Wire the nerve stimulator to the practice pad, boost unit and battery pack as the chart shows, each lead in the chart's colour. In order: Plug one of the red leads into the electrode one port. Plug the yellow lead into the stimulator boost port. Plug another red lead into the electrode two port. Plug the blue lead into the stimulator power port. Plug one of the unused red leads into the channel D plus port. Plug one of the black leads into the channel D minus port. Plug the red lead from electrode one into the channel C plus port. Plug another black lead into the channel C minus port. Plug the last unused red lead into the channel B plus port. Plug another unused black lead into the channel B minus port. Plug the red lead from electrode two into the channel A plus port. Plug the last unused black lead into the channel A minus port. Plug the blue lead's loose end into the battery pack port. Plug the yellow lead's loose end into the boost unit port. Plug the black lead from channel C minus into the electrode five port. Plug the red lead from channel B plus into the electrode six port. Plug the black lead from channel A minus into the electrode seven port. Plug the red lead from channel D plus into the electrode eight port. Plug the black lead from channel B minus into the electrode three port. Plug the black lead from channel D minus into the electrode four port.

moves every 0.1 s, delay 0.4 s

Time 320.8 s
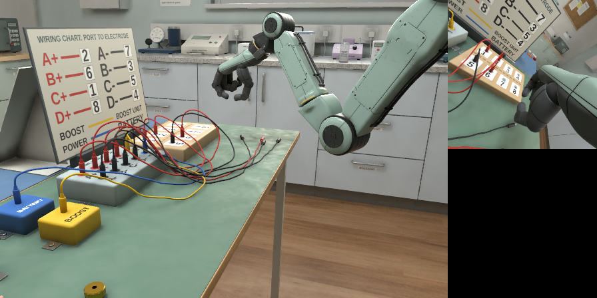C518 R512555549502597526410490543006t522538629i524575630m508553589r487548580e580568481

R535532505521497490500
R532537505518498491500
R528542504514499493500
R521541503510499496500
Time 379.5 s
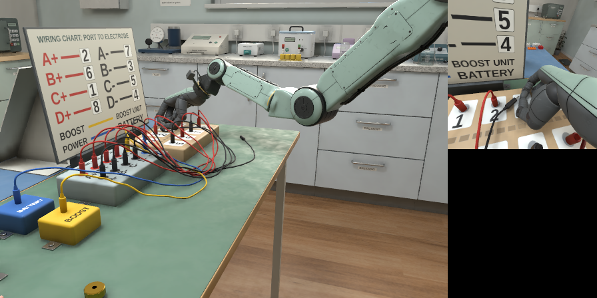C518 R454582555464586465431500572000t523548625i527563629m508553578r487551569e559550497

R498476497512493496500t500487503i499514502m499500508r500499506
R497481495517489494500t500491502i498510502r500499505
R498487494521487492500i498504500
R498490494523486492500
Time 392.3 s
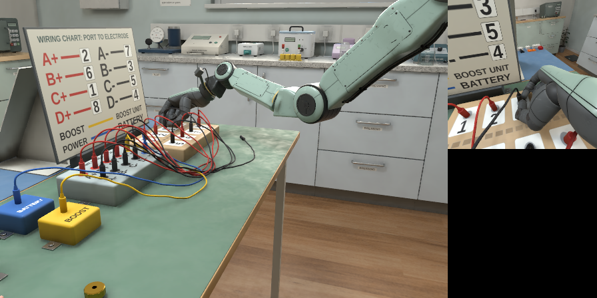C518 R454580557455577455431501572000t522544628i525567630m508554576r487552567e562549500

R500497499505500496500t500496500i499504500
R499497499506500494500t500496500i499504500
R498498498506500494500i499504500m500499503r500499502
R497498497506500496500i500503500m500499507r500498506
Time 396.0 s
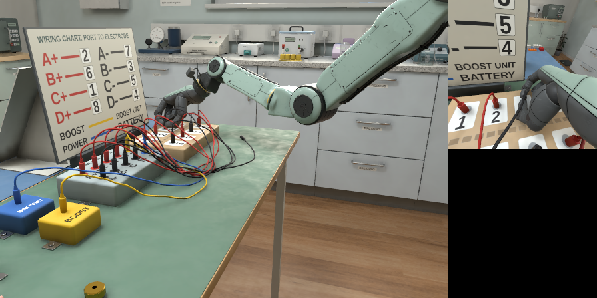C518 R453580555463586465430499572000t522544627i527568630m508554576r487552568e559549497

R500500500t499500500i500499500
R501499500t500499500i500501500
R503498502t500499500
R506496505i500501499
R509492508t500499500i500500499
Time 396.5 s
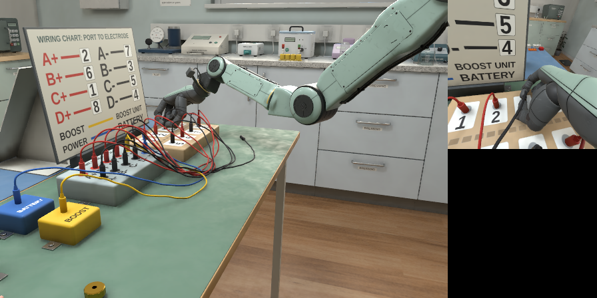C518 R453580555464586465430500572000t522543627i528568630m508554576r487552568e559549498

R512486509t500496500i500503499
R514479509502500500500t500497500m500500501r500499501
R520475506506497499500t500498501i498504501m500499506r500498505
R527473503511493497500t501499501m500500507r500497508
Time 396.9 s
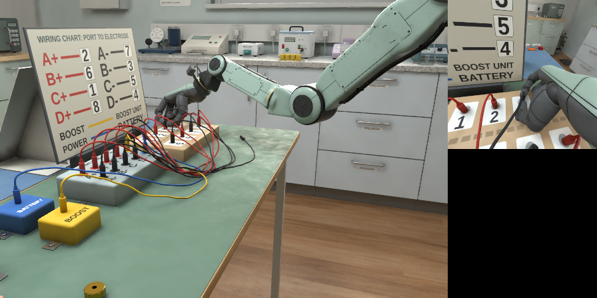C518 R455578557464586465430500572001t522542627i528570630m508554576r487552568e560549499

R532473501518489495500i498502500m500500507r500497508
R532475499523486494500t500499501i498501500m500500507r500499506
R529481497524484494500m500499506r500500504
R525486497524484494500
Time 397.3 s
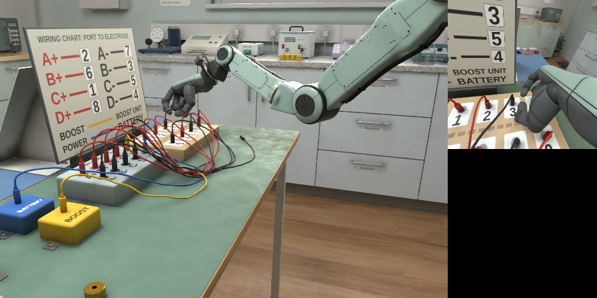C518 R463569560466589470428496570006t522539628i526574631m508553580r487550571e563550500

R525491497524485494500
R526494497525485493500
R526498497525485493500
R527503497524485494500
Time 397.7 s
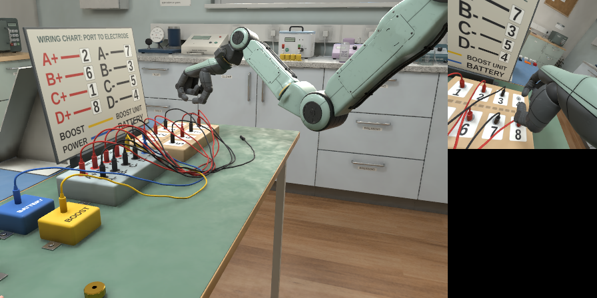C518 R478558561477597500414480546007t522538629i524575631m508553589r487549579e568555497

R528509497524485494500
R528514497524485494500
R529519497525485494500
R530524497525485494500
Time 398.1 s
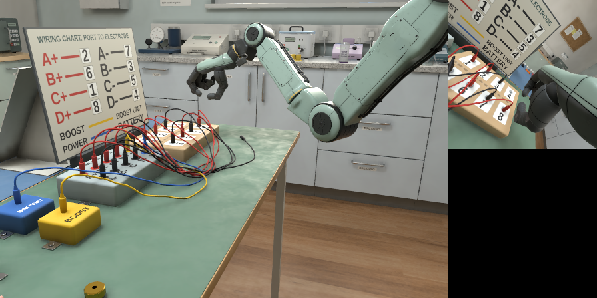C518 R488556562482594528405475521007t522538629i524575631m508553589r487549579e575562490

R531528498524486494500
R530531499523487494500
R528534500518489495500
R524535500512493497500
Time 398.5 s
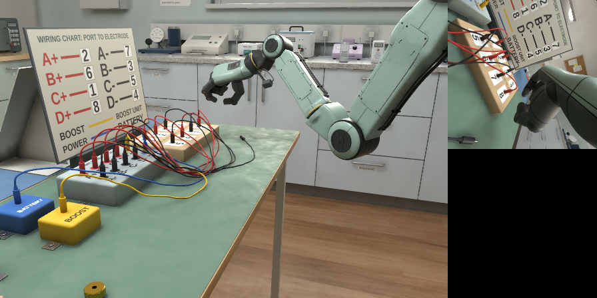C518 R503563562478577560402483486007t522538629i524575631m508553589r487549579e587571479

R515532500506496498500
R506527500
R501516500
R500507499
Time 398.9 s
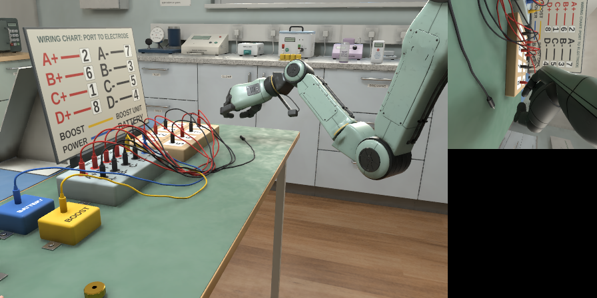C518 R514576563471560575406495467007t522538629i524575631m508553589r487549579e600576466

R500501499
hold
hold
hold
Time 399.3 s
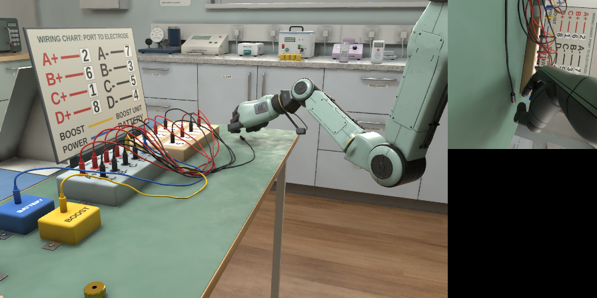C518 R516584563471559575406497466007t522538629i524575631m508553589r487549579e601577463

R500501500501500500500
hold
R500501499
hold
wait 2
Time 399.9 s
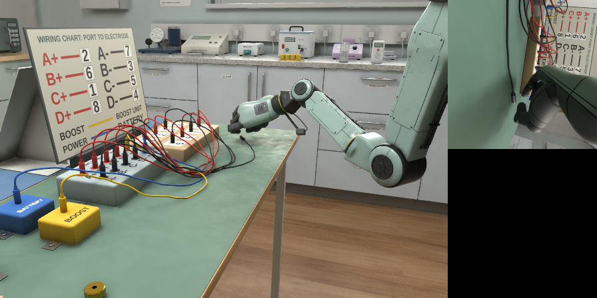C518 R516584563471558576406497466007t522538629i524575631m508553589r487549579e602577463

R500506500499499500500
R499512501499497500500
R499513501
R500512500
R501510499
R500507499
